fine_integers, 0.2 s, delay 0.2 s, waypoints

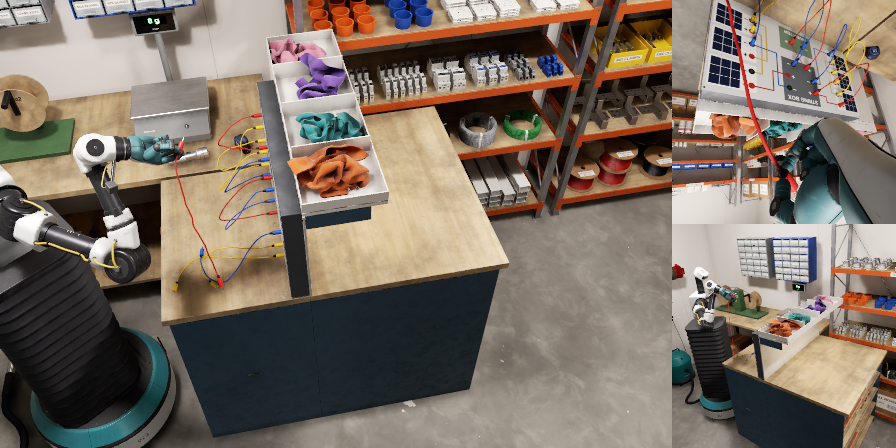R 407 -458 605, 77 -62 17, 45 33 -83, 1, tips 17 35 106, 18 57 108, 6 45 62, -10 43 56, -22 42 51. Base. Camera -193 -1667 1691, 46 49 -73, 71 -71 -3
40736,-45761,60550,-2452,15296,-13710,129,1692,3478,10606,1848,5731,10799,641,4482,6226,-1013,4287,5576,-2176,4236,5058,0,0,0

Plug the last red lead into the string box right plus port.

40753,-45967,60481,-2439,15308,-13697,66,1749,4573,10032,2158,4510,10049,639,4480,6234,-1067,4370,5512,-2129,4239,5068,7166,8828,-807
